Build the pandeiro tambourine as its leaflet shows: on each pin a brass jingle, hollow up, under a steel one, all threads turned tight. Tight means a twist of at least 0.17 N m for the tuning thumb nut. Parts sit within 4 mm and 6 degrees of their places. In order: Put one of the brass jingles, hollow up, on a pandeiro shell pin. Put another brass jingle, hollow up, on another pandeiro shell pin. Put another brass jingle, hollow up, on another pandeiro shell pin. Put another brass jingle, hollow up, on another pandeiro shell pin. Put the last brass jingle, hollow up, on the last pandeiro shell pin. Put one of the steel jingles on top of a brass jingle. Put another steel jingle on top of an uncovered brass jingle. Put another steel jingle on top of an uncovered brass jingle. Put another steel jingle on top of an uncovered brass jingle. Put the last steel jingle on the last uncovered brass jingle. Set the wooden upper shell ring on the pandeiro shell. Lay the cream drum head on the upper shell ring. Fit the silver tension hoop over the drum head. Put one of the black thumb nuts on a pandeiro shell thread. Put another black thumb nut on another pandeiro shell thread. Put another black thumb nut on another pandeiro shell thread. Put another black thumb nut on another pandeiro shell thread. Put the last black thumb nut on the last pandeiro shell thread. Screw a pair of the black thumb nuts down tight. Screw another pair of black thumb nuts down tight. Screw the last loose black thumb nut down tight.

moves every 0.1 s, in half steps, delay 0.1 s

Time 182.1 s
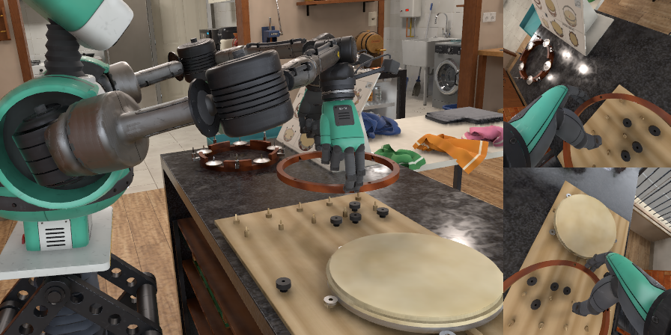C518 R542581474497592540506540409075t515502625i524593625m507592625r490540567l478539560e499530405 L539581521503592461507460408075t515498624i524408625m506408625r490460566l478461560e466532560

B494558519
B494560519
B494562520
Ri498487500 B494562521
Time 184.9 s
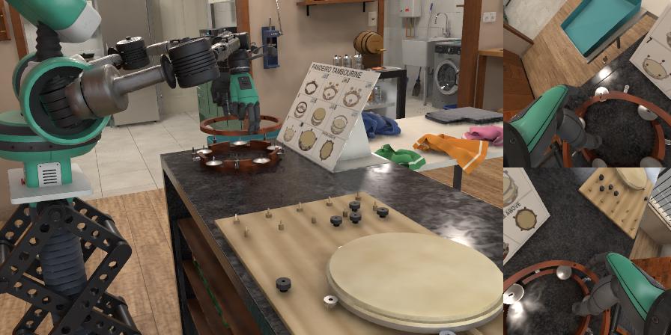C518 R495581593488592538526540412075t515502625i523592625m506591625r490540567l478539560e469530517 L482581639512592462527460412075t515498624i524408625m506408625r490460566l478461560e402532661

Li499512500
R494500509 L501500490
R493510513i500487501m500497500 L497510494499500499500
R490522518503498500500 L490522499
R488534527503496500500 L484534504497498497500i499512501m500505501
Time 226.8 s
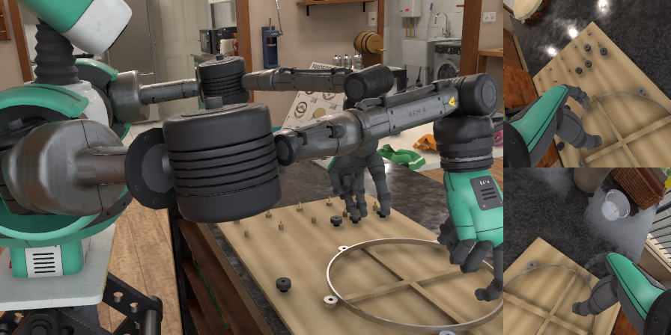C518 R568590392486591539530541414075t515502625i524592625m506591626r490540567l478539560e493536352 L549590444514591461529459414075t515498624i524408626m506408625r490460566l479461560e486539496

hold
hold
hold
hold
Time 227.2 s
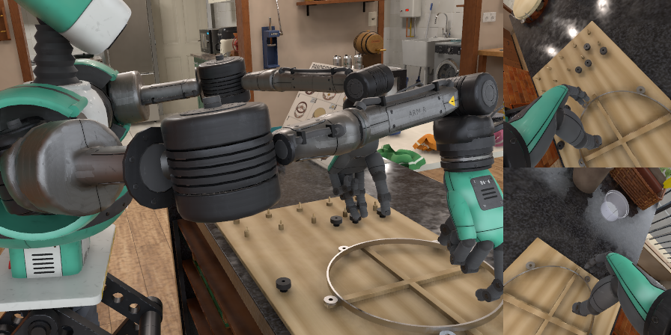C518 R568590392486591539530541414075t515502625i524592625m506591626r490540567l478539560e494536350 L549590444514591461529459414075t515498624i524408626m506408625r490460566l478461560e486539495

hold
hold
hold
hold
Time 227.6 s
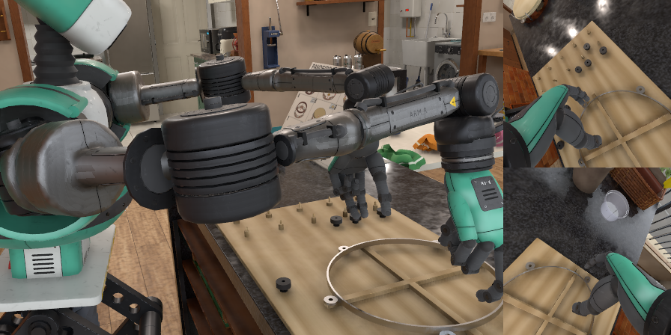C518 R568590392486591539530541414075t515502625i524592625m506591626r490540567l478539560e494536350 L549590444514591461529459414075t515498624i524408626m506408625r490460566l478461560e486539495

hold
hold
hold
R500518504 L502516505
R502538510 L504536509500498500500
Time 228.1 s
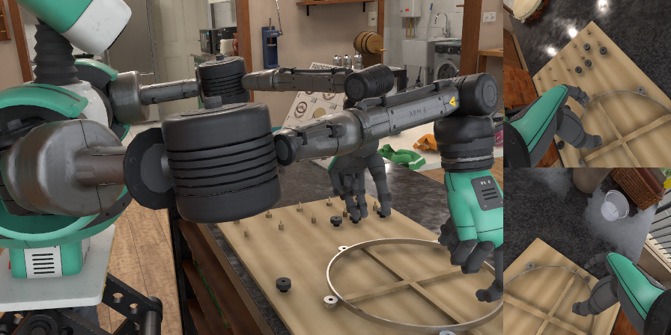C518 R568590392487591539530541414075t515502625i524592625m506591626r490540567l478539560e494536351 L549590444514591461529459414075t515498624i524408626m506408625r490460566l478461560e486539495

R505558516 L507552513
R504564518500498500500 L508558515502498501500
R503556513 L506550510
R501538507 L503534504
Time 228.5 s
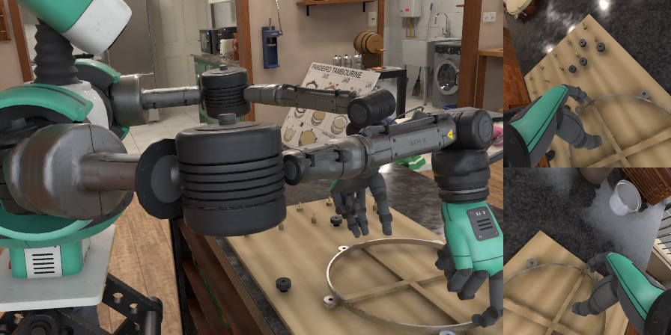C518 R569603395486591538531541414075t515502625i524592625m506591626r490540567l478539560e495540352 L551601447514591462531460414075t515498624i524408626m506408625r490460566l479461560e487544496

R498518504 L498516499
L498504499
Rm500501500
Rm500501500
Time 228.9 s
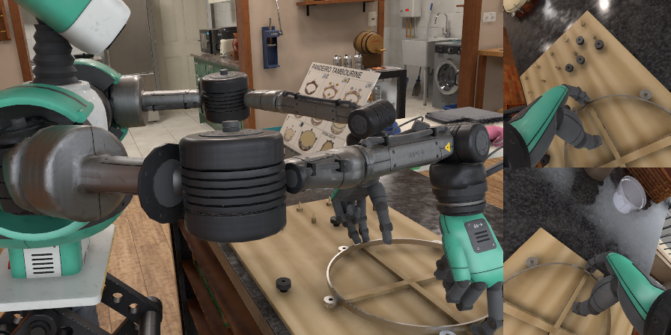C518 R569606396486591538531540414075t515502625i524592625m506591625r490540567l478539560e496542353 L551604447514592462531460414075t515498624i524409626m506408625r490460566l478461560e487546496

hold
R497504505m500502501 L501502494
R496504512 L504502488
R495504513 L505502487497500501500
R495506513 L505504487
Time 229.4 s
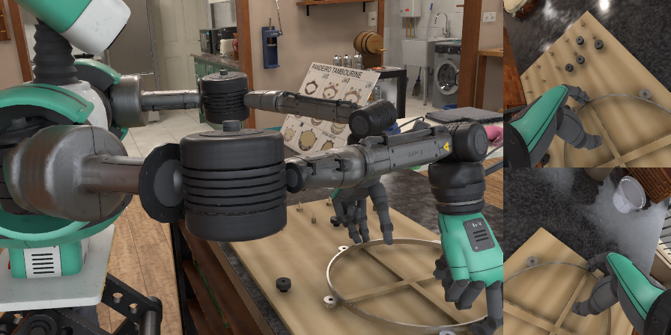C518 R568605396487592538531540414076t515502625i524592625m506594624r490540567l478539560e496542353 L551604446514592463531460414076t515498624i524406625m506408625r490460566l478461560e487546494

R496506512m500498502
Rm500497502 L502504492
Rm500496502 Li499505500
Ri500496500m500495501
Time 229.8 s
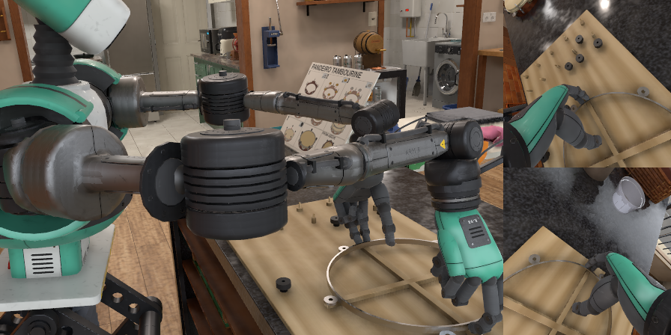C518 R568605397487592537531539413078t515502625i524594625m506595625r490540567l478539560e496542354 L551604445514592463531460414078t515498624i524405625m506406625r490460566l478461560e487546492

R497506505m500494501 L502502496i499506500m500503500
R496496507i500495501 L502490496m500504501
R496482507i500495501m500494501e498486499 L502476496i500506501
R497464505m500493500 L500462496i500507501
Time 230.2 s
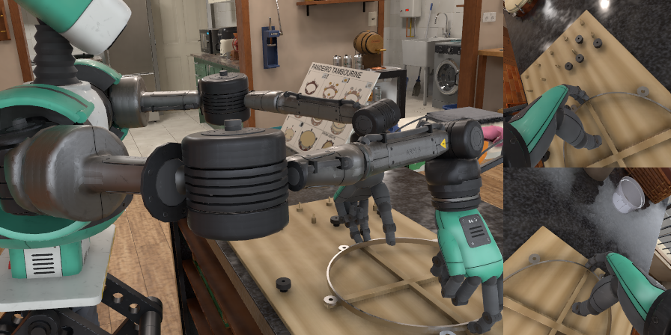C518 R568605398486592537531540414078t515502625i524595625m506595626r490540567l478539560e496542353 L552603445513592462531460414078t515498624i523406624m506406625r490460566l479461560e487546492

R497448505503500499500i499494501m500492500 L498450495m500505500
R496434507i499493501 L498436495498500499500i499508501m500506500
R495424509m500492500 L499424497e496460495
R493430519502500501500i500493500m500491499 L498430508498502499500i499509501m499507500e495458509
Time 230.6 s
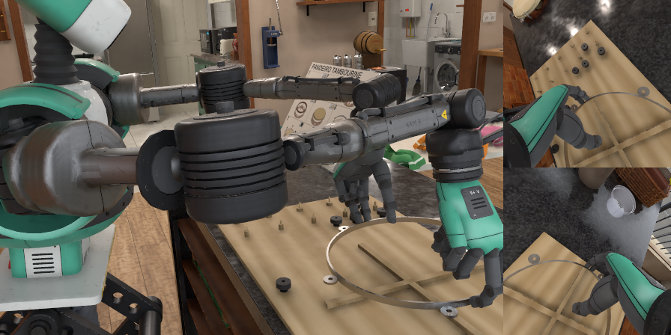C518 R568593398487592538530540414077t515502625i524594625m506594626r490540567l478539560e496538353 L551592445514592462531460414077t515498624i524406625m506406625r490460566l479461560e486541492

R489442530502502501500i500493500 L496444521498504499500e499472524
R478458547502508501500i500493500m500491499 L498460539498510499500i500509501e500482543
R468476562502514501500 L500476556497518501500i500509501m500507500e499488558
R462486577502518501500i499493501 L502486571497522501500i500510501e494492573
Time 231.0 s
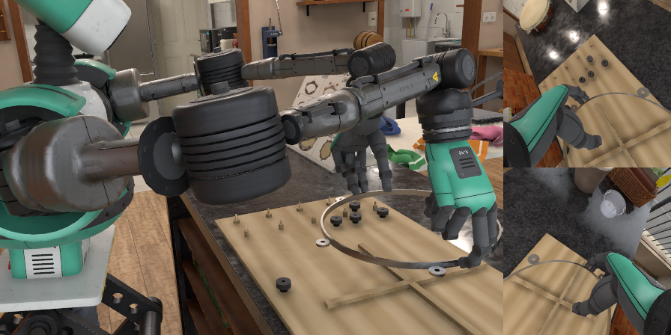C518 R565583403489592538526540412076t515502625i524592625m507593625r490540567l478539560e496534355 L551581453512592462527460412077t515498624i524407625m506407625r490460566l478461560e486535498

R459494589504520502500 L501494581498522499500e489494582
R456496594504522502500m500491500 L499498585498522499500m500508500
R455496596502520501500i499492501 L497498584497524501500i499510501
R458498591502518501500e516492544 L497498575497522501500
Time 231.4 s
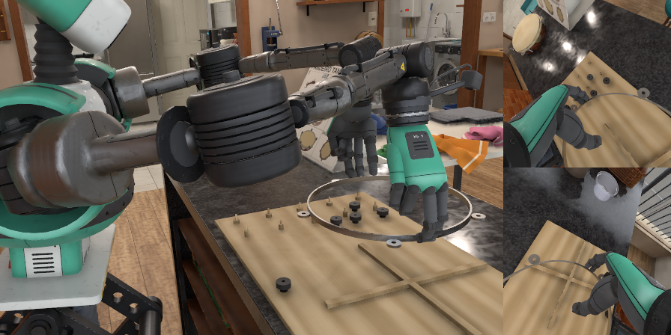C518 R557582420495592539512540409076t515502625i524593625m507593625r490540567l478539560e499532361 L551580471506592461513460409076t515498624i524407625m506407625r490460566l478461560e484534514

R463498580504516502500e514492543 L498498564498520499500i499511501
R472498562504512502500e509496534 L499498545498516499500
R482498545504508500500i499491500m499490499 L498498526497510501500m501508500
R489498526504504500500 L498496508
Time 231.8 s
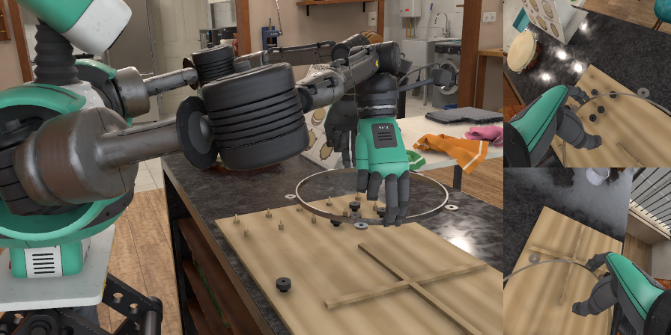C518 R551582434500592539501539408076t515502625i524593625m506593625r490540567l478539560e501531370 L551580486501592460502460408076t515498624i524407625m506407625r490460566l479461560e480534527

hold
Ri500491501 Li500512500m500509499
Rm500490500
Rm501490500 L499498488496502498500
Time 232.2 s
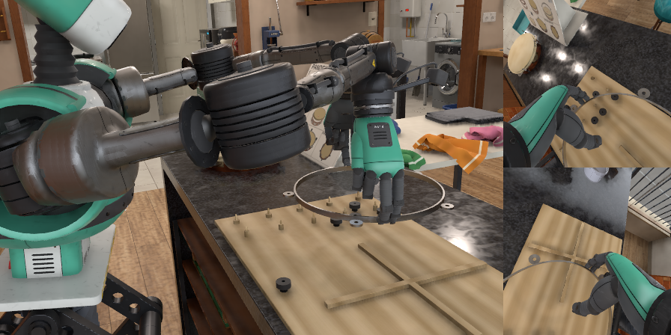C518 R550582435500592540500540408076t515502625i523592625m506592625r490540567l478539560e502531371 L550580487500592460502460408075t515498624i524408625m507408625r490460566l478461560e480534528

Li499511501 B500503501
B499509503
Lm499507500 B499515505
L496498495 B498521507
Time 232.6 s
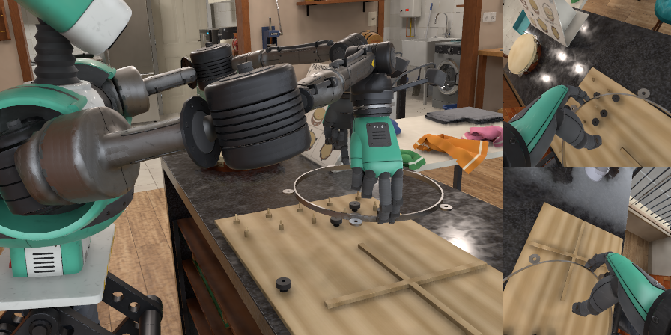C518 R550582438500592540500540408076t515502625i524593625m507593625r490540567l478539560e502531373 L550580489501592461502461408075t515498624i524408626m507409625r490460566l479461560e479534530

Ri499490501 Li498511500 B497527510
Rm500489500 B497533512
R495496513 B497538513
Ri499489500 B496543514
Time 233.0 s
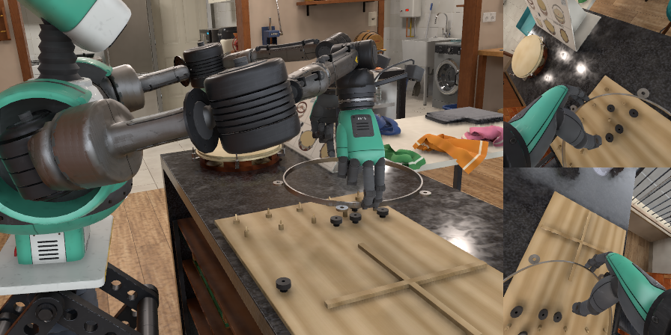C518 R547582454498592540503540408076t515502625i524593626m507593625r490540567l478539560e501531386 L545580506502592461505460408075t515498624i523408625m506408625r490460566l478461560e473534543

Rm500488499 Lm500507501 B495548516
B495552518
Li500512501 B494555519
Lm501508500 B494558520
